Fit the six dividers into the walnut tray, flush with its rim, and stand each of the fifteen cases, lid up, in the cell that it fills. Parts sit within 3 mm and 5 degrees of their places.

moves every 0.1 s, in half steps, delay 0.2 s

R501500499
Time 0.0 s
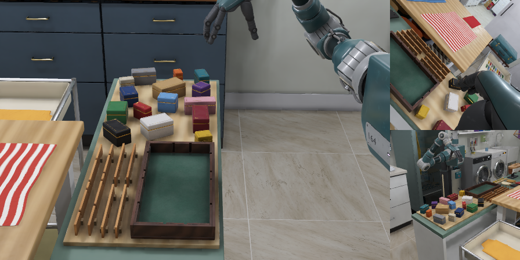C528 R525625614500600500403500477096t515488623i521606624m504606625r487607622l472604602e592638650

hold
Ri501500500r500489501l500498501
Ri502500500m501500500r500458494l502476507
Ri502500500m502500500r502437467l506446496
Rm502500500r503451448l507440468
Rl505463455
Rl501490466
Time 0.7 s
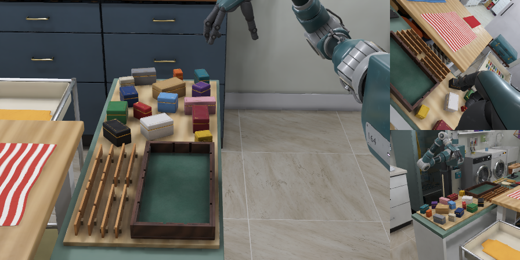C528 R525625614500600500403500477096t515488623i523605624m505606625r489549601l476561605e593638650

Rl500500486
Ri500498501r500501495l500501494
Rt500506501i500491501m500494500
Rt500511501i500486501m500488500
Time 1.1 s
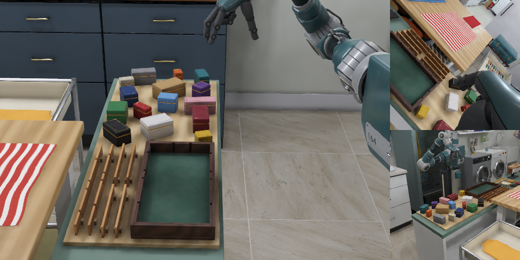C528 R525625614500600500403500477096t515488623i523606624m506606625r490540571l478538563e593638650

Rt500512501i501488500m500488500r500500499
Rt500513500i501490500m500488500
Rt500512500i500489500m500488500
Rt500513500i500489500m500488500
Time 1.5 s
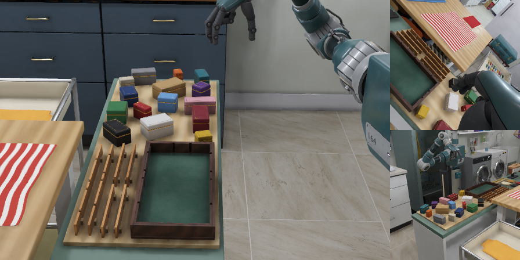C528 R525625614500600500403500477080t515498624i523592626m506595625r490541566l479539560e593638650

Rt500512500i500489500m500488500
Rt500511500i500488500m500488500
Rt500510500i500487500m500488500
Rt500509500i500494500m500489500
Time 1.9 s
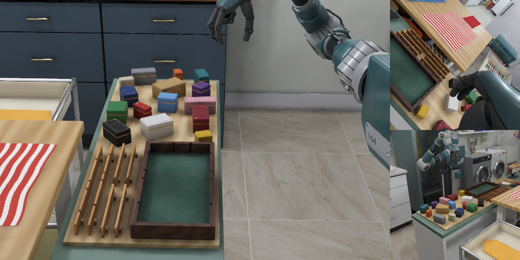C528 R525625614500600500403500477051t515514624i524578626m506580625r490540566l479539560e593638650

Rt500509500i500495500m500495500
Rt500503500m500496500
Ri500498500m500499500
Rt500506499i499496499m500495499r500500499l500500499
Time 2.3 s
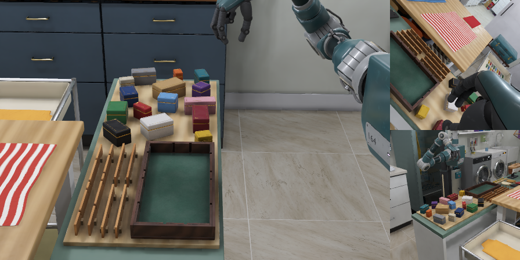C528 R525625614500600500403500477027t515525624i524567626m506567625r490540566l479539560e593638650

Rt500502500i500500499m500499500r500499500l501500500
Ri500501500r500499500
Rr500500501
hold
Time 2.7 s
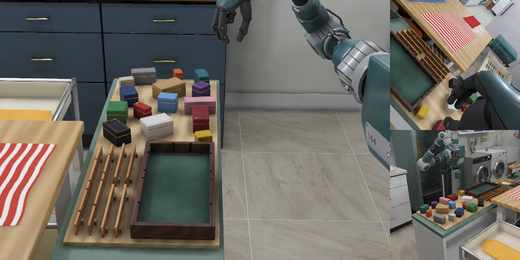C528 R525625614500600500403500477019t515530624i523563625m506564625r490540566l479539559e593638650

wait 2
R501498496r500500499
R503498494
hold
R503498497
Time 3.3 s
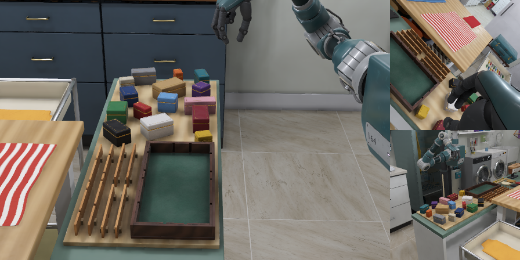C528 R525625614500600500403500477021t515528624i524565626m506565625r490540566l479539560e592638650

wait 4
R500502497
R497504497499502499500
R496508499497502500500
R494510497496502499500e497512497
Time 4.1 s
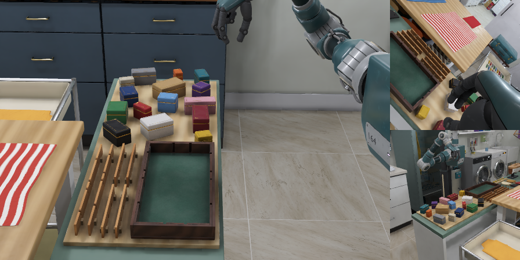C528 R525625613500600500403500477021t515528624i524565626m506565625r490540566l479539560e592638650

R493512496496504499500e494516497
R490512496494504497500e494514497
R489516494493504499500e497520497
R487520493493506499500e496520496
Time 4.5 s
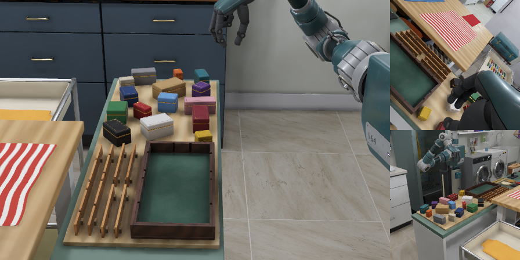C528 R523627613501600497402501480021t515528624i524565626m506565625r490540566l479539560e592640650

R486522492491506497500e496522496
R483524489491504497500e491522494
R480526486491504497500e491522494
R480528483490506496500e487524493
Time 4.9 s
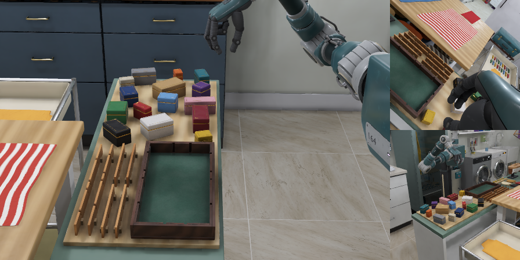C528 R520632612503600491401501483021t515528624i524565626m506565625r490540566l479539560e590643649

R477528480490504496500e483528492
R474530478490504496500e482528490
R474530472490504496500e482528490
R473530468490504496500e477528489
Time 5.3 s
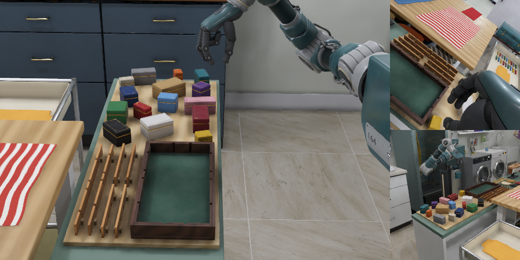C528 R515638608506598484401503486021t515528624i524565626m506565625r490540566l479539560e587648648

R471530463490502496500e473528487
R470530459491502497500e470528485
R470530454491500497500e469528483
R470528448491500497500e465524482
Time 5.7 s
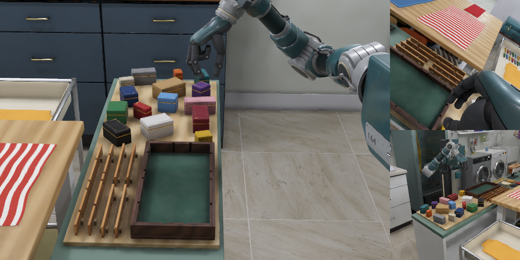C528 R509645602509597476401506488021t515528624i524565626m506565625r490540566l479539560e582652646

R471526444493498496500e462522482
R471524441494498497500e459520479
R471520438494498497500e459518479
R474518432496496499500e456516476
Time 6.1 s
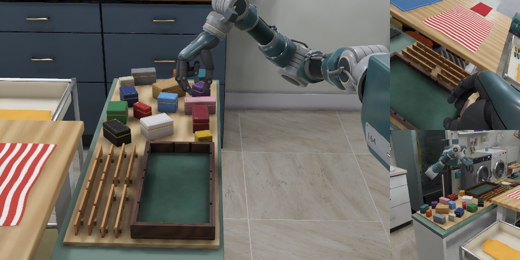C528 R502651591512595471401508487021t515528624i524565626m506565625r490540566l479539560e574656642

R475516431499496499500e455510478
R477514429499494499500e455504478
R480512429500494500500e455500478
R481512428501494501500e456496476
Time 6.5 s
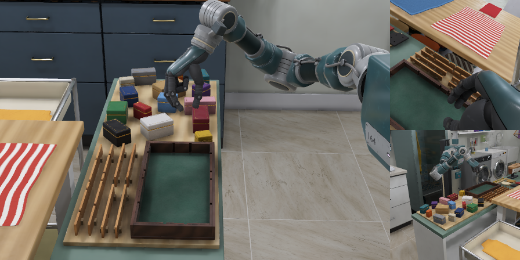C528 R495655577514594470402510485021t515528624i524565626m506565625r490540566l479539560e564658638

R485510429504496501500e456486479
R485506432504496501500e457482480
R488506435506494503500e460482480
R491506441507494504500e465478482
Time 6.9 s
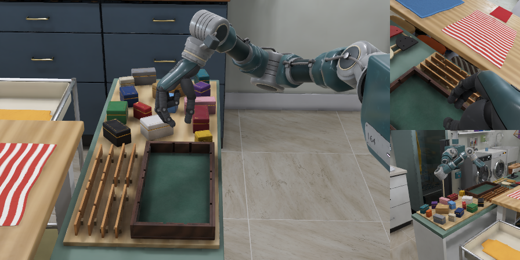C528 R490657561515595472402510481021t515528624i524565626m506565625r490540566l479539560e551656631

R494506443507496504500e467474485
R495504448509496506500e469472486
R494504452509496506500e470470485
R494504458509498506500e474468489
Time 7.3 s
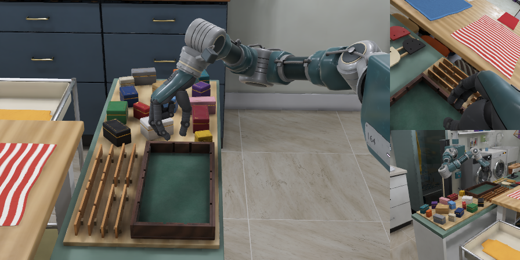C528 R488659550514596478403509478021t515528624i524565626m506565625r490540566l479539560e545652628

R495504462510498507500e474466486
R497502469510498507500e477466486
R497502472510498507500e482468490
R497504477510498507500e484470490
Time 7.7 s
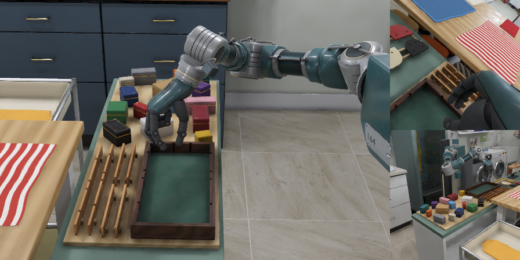C528 R486660541510599486403506477021t515528624i524565626m506565625r490540566l479539560e537644623

R497504480510500507500e486470492
R497502483509500506500e489470494
R497500489509500506500e490472493
R497500492507500504500e493476496
